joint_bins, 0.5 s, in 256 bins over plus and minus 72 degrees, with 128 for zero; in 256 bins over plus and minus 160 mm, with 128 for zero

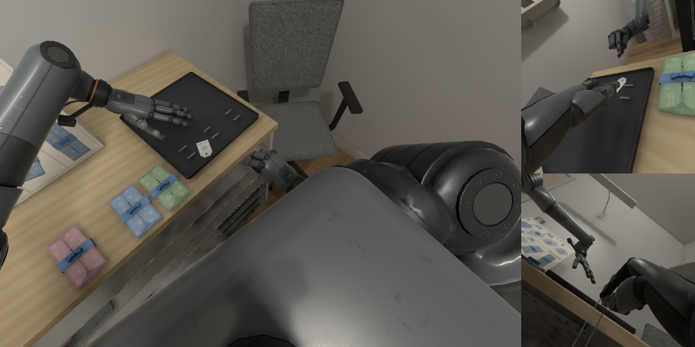R joints -61 22 -25 135 -1 31 -3, 337 -176 891, 88 23 -41, 40 11 91, 0, tips 15 41 123, 24 48 124, 6 45 63, -14 43 56. L joints 65 30 -48 75 103 -84 -69, 579 -14 911, 1 -7 -100, 48 87 -6, 47, tips 71 -87 87, 34 -146 92, 6 -156 97, -22 -146 95. Torso joints 615. Base. Camera 100 -38 1349, 36 -28 -89, -61 -79 0

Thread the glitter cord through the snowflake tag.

128 128 128 128 128 128 128 0 128 128 128 128 128 128 128 128 128 128 128 128 128 128 128 128 128 128 128 127 128 128 128 128 128 128 128 128 128 128 128 128 128 128 128 128
